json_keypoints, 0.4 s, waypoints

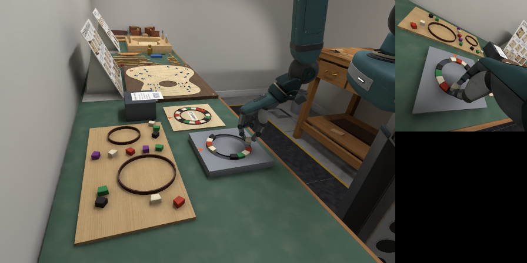R 390 134 61, -4 16 -99, 99 10 -3, 5, tips 15 34 124, 15 63 125, 6 45 65. Base. Camera 376 766 429, 23 -83 -51, -95 -31 6
{"arm": {"points": [395.2, 114.9, 178.9, 377.8, 132.6, 60.8, 402.3, 135.1, 60.2], "thumb": [15.3, 34.1, 123.9], "index": [15.4, 62.6, 125.3], "middle": [6.2, 44.8, 64.9]}, "base": [0.0, 0.0, 0.000]}

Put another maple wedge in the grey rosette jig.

{"arm": {"points": [385.0, 97.9, 165.3, 377.3, 130.5, 49.7, 397.3, 129.7, 49.8], "thumb": [15.9, 39.6, 122.6], "index": [16.2, 56.3, 123.8], "middle": [6.2, 44.8, 64.8]}, "base": [0.1, 0.0, 0.000]}
